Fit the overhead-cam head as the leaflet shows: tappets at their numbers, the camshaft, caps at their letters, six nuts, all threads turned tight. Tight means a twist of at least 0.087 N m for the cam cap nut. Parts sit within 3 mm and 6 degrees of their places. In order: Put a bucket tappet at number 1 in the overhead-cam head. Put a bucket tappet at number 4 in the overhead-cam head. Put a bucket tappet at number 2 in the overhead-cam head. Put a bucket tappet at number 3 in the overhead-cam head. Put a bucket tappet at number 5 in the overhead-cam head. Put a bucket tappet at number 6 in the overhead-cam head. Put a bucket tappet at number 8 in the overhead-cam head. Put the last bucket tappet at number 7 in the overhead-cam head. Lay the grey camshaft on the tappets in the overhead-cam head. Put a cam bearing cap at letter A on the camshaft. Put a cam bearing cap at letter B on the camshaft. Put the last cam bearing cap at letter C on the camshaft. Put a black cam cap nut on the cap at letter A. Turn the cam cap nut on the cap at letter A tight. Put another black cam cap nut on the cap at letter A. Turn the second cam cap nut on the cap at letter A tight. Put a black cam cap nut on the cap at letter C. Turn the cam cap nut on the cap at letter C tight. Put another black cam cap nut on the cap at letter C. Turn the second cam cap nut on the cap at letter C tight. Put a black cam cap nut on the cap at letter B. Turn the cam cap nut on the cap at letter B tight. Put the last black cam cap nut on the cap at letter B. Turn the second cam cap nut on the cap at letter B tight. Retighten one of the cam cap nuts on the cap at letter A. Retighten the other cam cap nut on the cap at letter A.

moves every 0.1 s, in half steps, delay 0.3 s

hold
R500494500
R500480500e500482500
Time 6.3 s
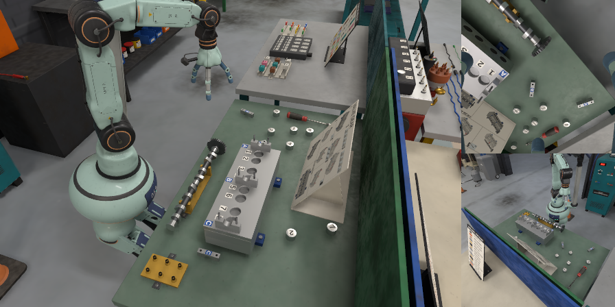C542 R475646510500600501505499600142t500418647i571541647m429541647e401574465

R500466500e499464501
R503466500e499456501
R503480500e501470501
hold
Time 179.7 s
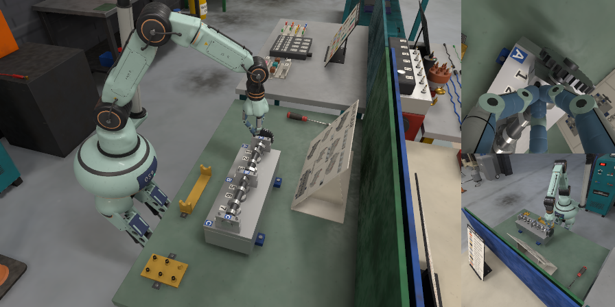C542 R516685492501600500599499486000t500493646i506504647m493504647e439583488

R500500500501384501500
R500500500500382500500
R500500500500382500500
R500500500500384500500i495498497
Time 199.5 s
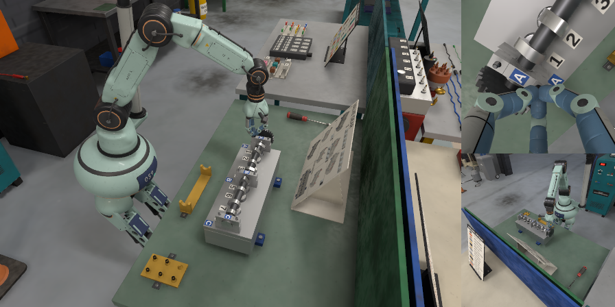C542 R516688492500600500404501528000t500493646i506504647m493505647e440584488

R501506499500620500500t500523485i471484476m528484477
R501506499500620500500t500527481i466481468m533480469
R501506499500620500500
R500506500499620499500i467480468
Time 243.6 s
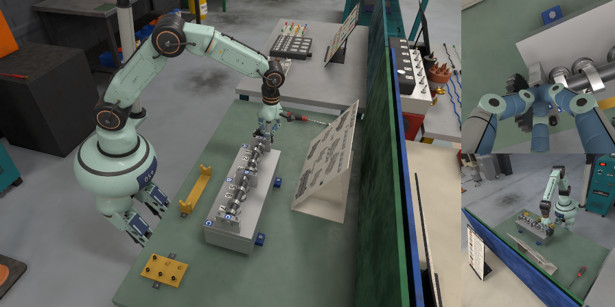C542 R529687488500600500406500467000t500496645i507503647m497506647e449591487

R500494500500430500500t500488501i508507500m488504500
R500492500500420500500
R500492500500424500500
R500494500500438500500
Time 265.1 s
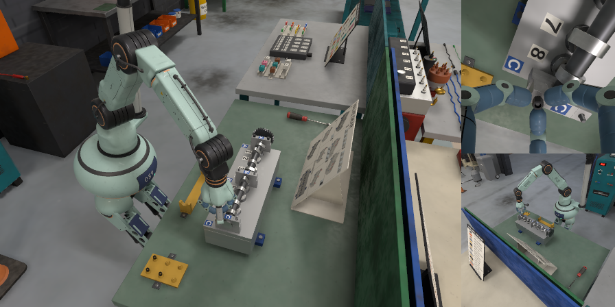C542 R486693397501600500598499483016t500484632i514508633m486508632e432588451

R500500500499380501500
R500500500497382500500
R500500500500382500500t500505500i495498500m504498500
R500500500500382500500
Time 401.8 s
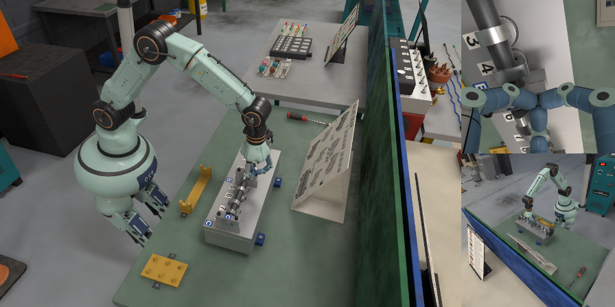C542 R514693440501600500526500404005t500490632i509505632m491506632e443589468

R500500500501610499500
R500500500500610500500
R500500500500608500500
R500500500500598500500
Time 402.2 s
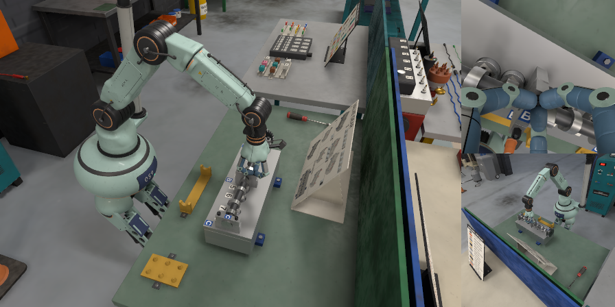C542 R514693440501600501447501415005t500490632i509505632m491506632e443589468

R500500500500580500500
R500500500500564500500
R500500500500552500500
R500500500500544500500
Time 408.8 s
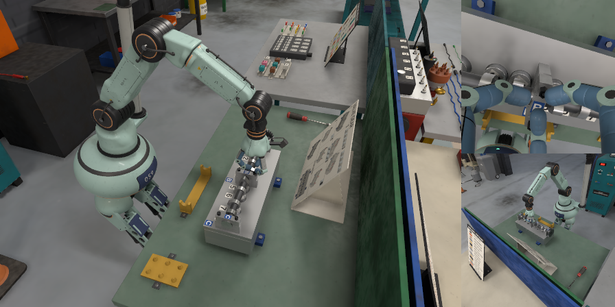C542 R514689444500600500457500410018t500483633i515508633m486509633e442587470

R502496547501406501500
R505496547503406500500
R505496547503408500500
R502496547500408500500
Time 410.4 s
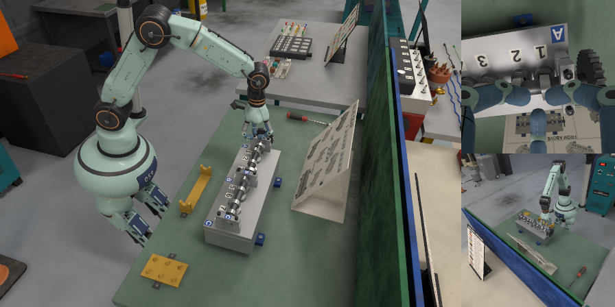C542 R517686484500600500579500561018t500483633i515508633m485509633e440584484

R501522516501472501500
R501516507500488500500
R501506501
hold
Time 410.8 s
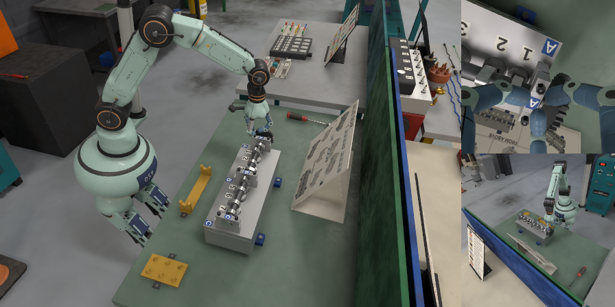C542 R517688492500600500542500591018t500483633i515508633m485509633e441584488

hold
R497502500501494499500t500501500i499500500m501499500
R494504500503488497500t500503499i496498498m503498498
R494512500501490499500t500501500i499500500m500499500
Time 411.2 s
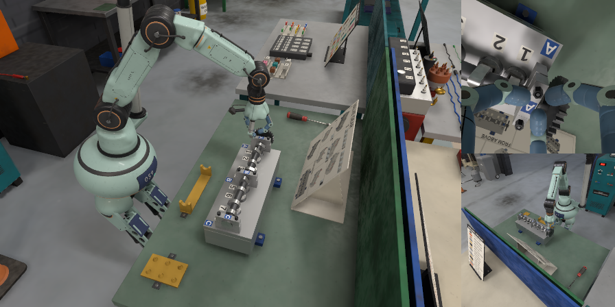C542 R517690492500600500539500592018t500483633i515508633m485509633e442585488

R497518500t500503499i496498498m504498498
R500514500t500504501i497498501m503498501
Ri496498501m504498501
Rt500504501i497498501m503498501
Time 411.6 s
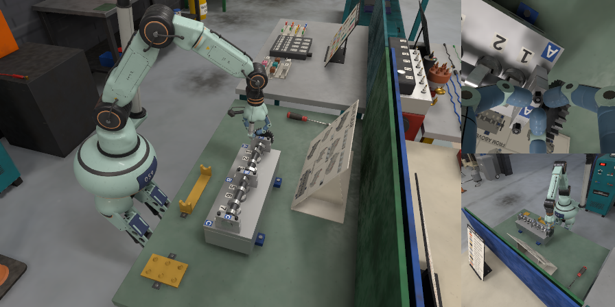C542 R516692492501600501533499594014t500485632i513507632m487507632e442585488

Rt500501499i499499499m501500499
Rt500507494i491494492m510495492
R500500500500502500500t500513489i483490484m517490484
R500500500500508500500t500516487i479488479m521488479
R500500500500516500500t500515488i480489480m520488480
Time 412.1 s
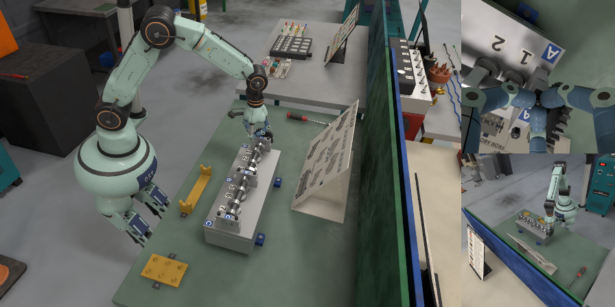C542 R516693492501600501533499594007t500488633i510506633m490506633e442585488

R500500500500526500500m520488481
R500500500500536500500
R500500500500536500500
R500500500500530500500i479489480
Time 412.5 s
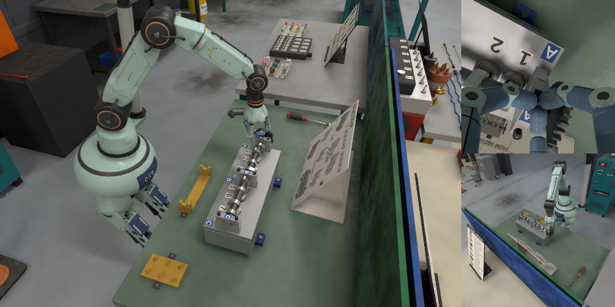C542 R516693492501600501541499591005t500490631i509505632m491506631e442585488

R500500500500524500500
R500500500500520500500
R500500500500520500500
R499500501500520500500
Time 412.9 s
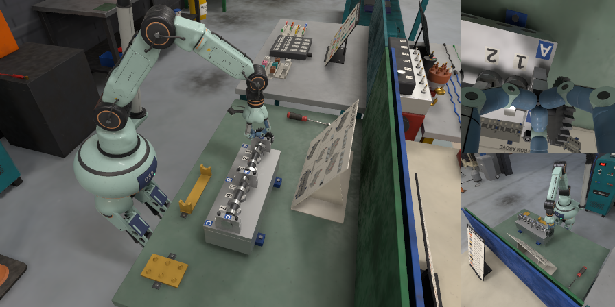C542 R516693492501600501560499580005t500490632i510504632m492506632e442585488

R499500501500520500500
R500500500500518500500i477490479m519485480
R500500500500512500500
hold
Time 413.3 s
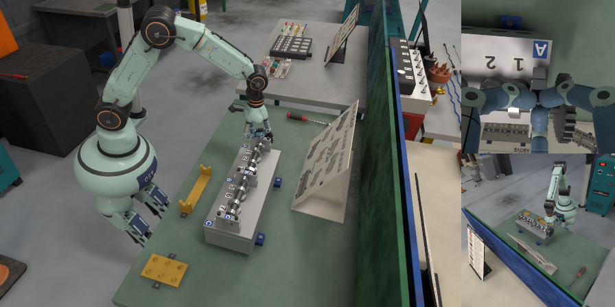C542 R516693492501600501572499569006t500489632i511504632m492507632e442585488

hold
Rt500512491i481492485m515488485
R499500501500500500500t500504498i493497496m506495496
Rt500499500i501500500m499500500
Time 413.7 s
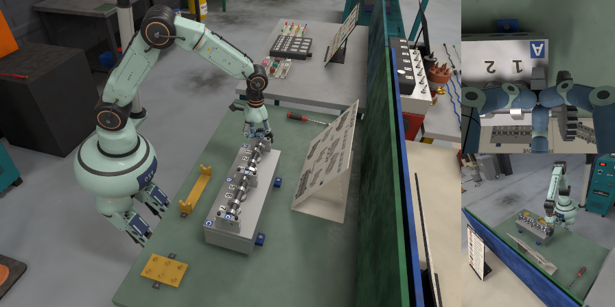C542 R516693492501600501577499564006t500489632i511504632m492507632e442585488

Rt500497500i503502500m497502500
R500502500t500495500i505503500m496503500
hold
Ri502502500m497501500
Rt500499500m498499500
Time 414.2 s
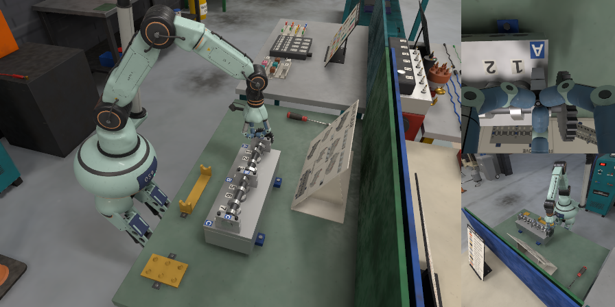C542 R516693492501600501577499564011t500486632i513505632m490509632e442585488

R500500500500496500500t500501500i498501500m499498500
R500500500500472500500
R501500501500446500500
R501500501500434500500
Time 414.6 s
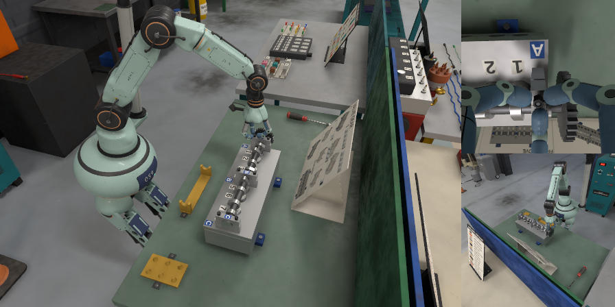C542 R516693492501600501576499565016t500484632i515507633m487509632e442585488

R500500500500438500500t500505500i495498500m504497500
R500500500500462500500
R500500500500486500500m504497500
Rt500499500i499500500m504497500
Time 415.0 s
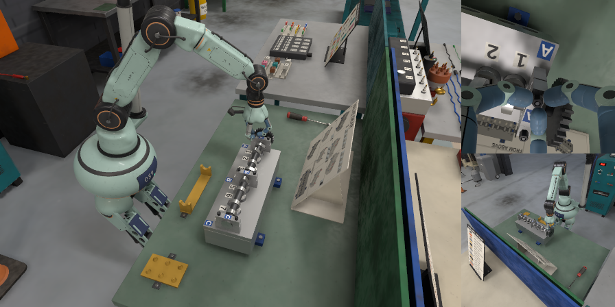C542 R516693493501600501546499589014t500485632i513507633m487508632e442585488

Rt500503497i495497496m504497496
Rt500510493i487492489m513493489
Rt500514490i484490485m515492485
Rt500513491i485491487m515492487
Ri484490486m516491486
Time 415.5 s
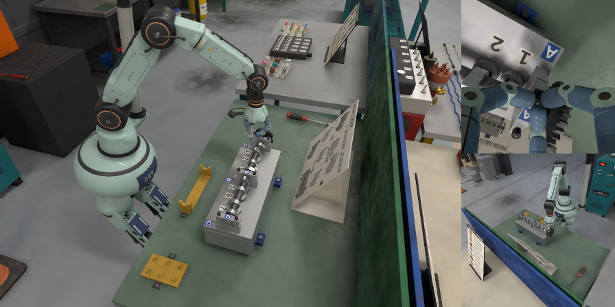C542 R516693493501600501536499593006t500488632i509506632m491505632e442585488

Rt500514490i482489484m517490484
Rt500516488i480488481m519489481
R500500500500502500500t500517487i479487480m520489480
R500500500500514500500
R500500500500528500500t500516487m520488480
R500500500500532500500
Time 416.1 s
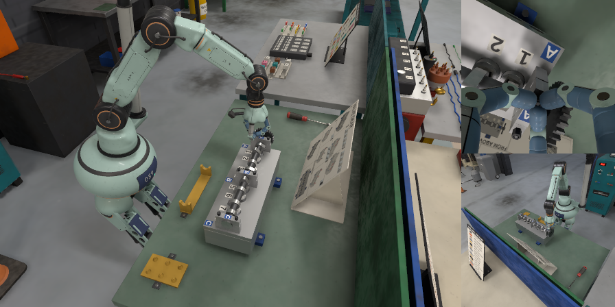C542 R516693492501600501536499593005t500489632i509506632m491505632e442585488

R500500500500530500500
R500500500500526500500
R499500501500520500500
R499500501500518500500
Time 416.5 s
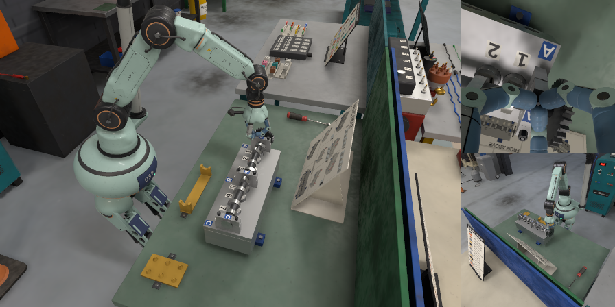C542 R516693492501600501553499585005t500490632i510505632m492506632e442585488

R499500501500520500500
R499500501500520500500
R499500501500518500500i477489479m518486480
R499500501500512500500
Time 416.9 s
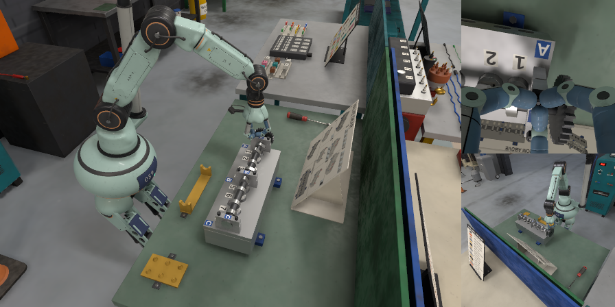C542 R516693492501600501566499575005t500489632i510505633m492507632e442585488

hold
hold
Rt500513490i481491484m515488485
Rt500505497i493497496m505495496
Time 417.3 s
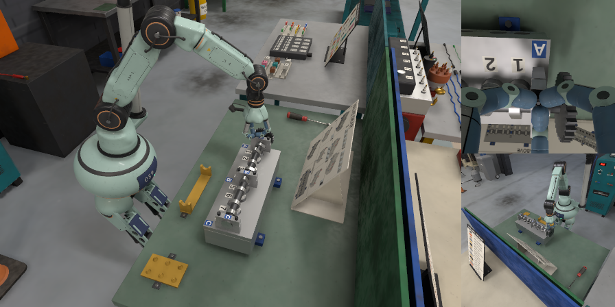C542 R516693492501600501573499568006t500489633i511504633m492507632e442585488

Rt500499500i501500500m499500500
Rt500497500i503502500m497502500
Rt500494500i505503500m495503500
R501502501t500494500i504504500m494502500
Rt500497500i502503500m496500500
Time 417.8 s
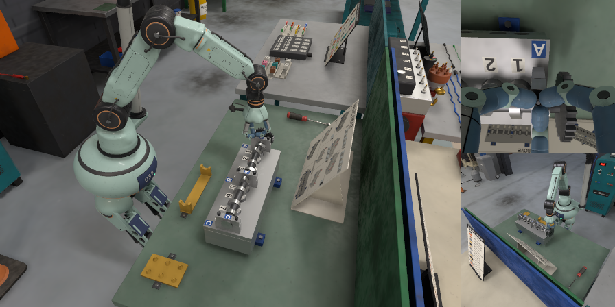C542 R516693492501600501573499568008t500488633i512504633m491508633e442585488

hold
R500496500i499501500
R501486499500498500500
R503474497500494500500m499500500
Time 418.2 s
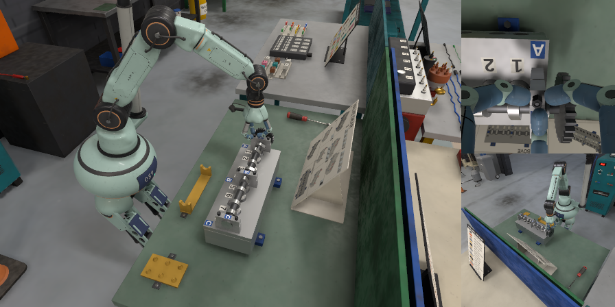C542 R516693493501600501573499568018t500483633i515508633m486509633e442585488

R510476496500478500500
R516486494500458500500
R525492491499438501500
R530492489499424501500
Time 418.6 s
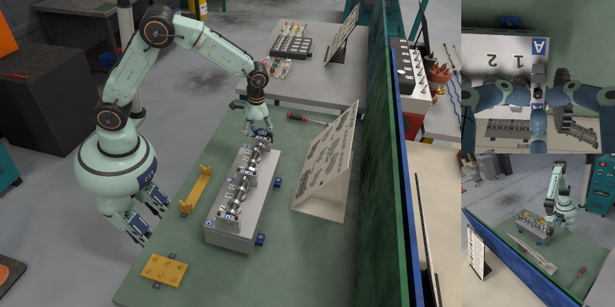C542 R517689492501600501568499573018t500483633i514509633m485509633e441584488

R535490488500416500500i501500500
R533492489500416500500
R530498489500424500500
R528506489500436500500
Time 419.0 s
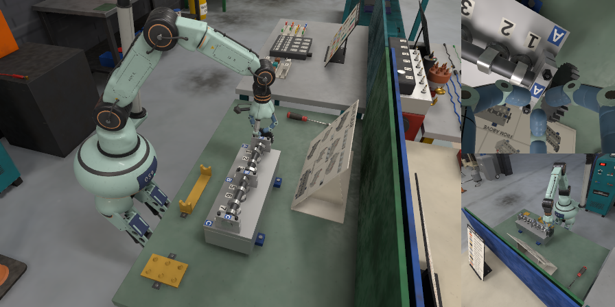C542 R523687490500600501521499598018t500483633i514509633m485509633e445587487

R520516493500458500500
R510524496500478500500
R503516500499492499500
R500506500
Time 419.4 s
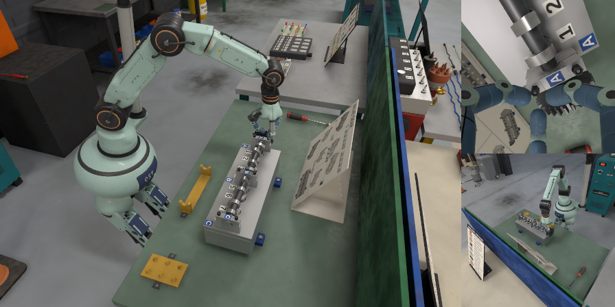C542 R529688488499600501475499597018t500483633i515509633m485509633e450592487

hold
R500500500500500500500
R500500500500498500500i499500500
R499500501501492499500t500503499i496498498m503498498
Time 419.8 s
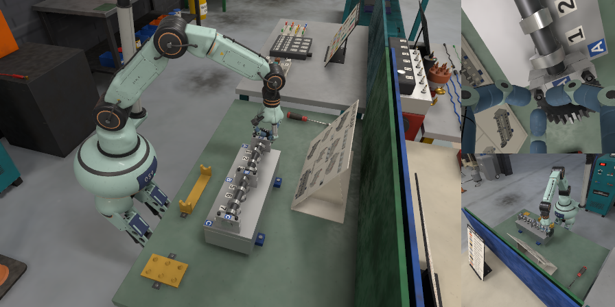C542 R530690488500600500471500596018t500483633i515509633m485509633e451592487

R499504501501488499500t500501500i499500500m500499500
R499512501501490499500t500502498i497498498m503498498
R499518501t500504501i497498501m503498501
R500512500t500504501
Rt500504501i497498501m503498501
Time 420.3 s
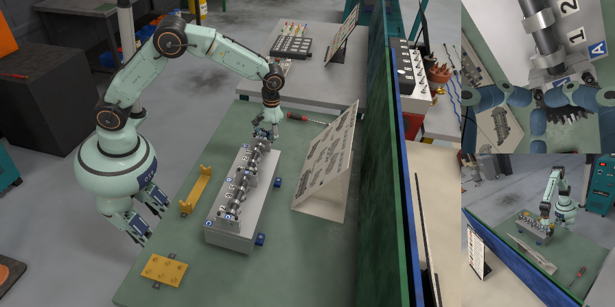C542 R530690488501600501466500594015t500485632i513508632m486508632e450592487

R500500500t500499500i496497500m504498500
Ri499500500m502499500
Rt500507495i491495493m508495493
R500502500500502500500t500514490i484491484m516491485
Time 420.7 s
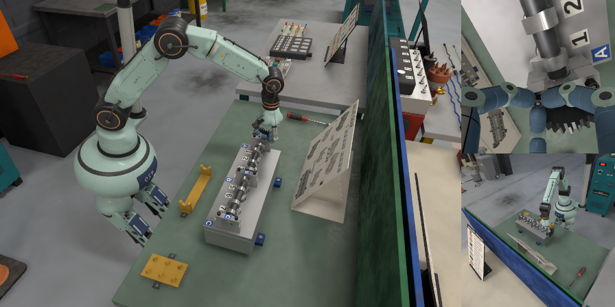C542 R529693488501600501464499593007t500488633i510505633m490506633e451593486

R500502500500508500500t500518487i479488478m521488479
R500500500500516500500i479488479
R500500500500526500500
R500500500500536500500
R500500500500536500500m520488480
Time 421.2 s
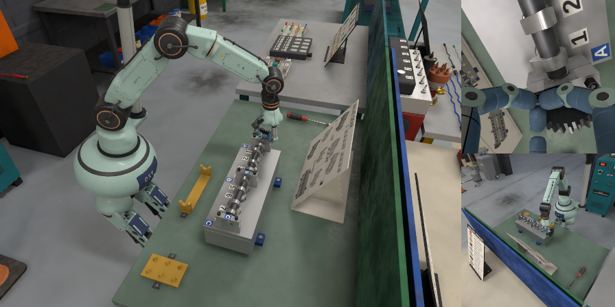C542 R529693488501600501467499594005t500489632i509505632m491505632e451593486

R500500500500530500500
R500500500500524500500
R500500500500520500500
R500500500501520501500
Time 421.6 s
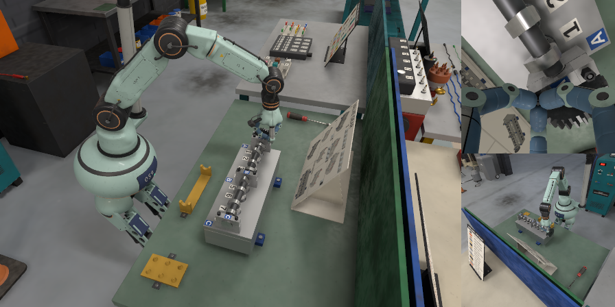C542 R530693488501600501492499600005t500490632i509505632m491506632e451593486

R500500500501520501500
R499500501500520500500
R499500501499518499500
R499502501500512500500
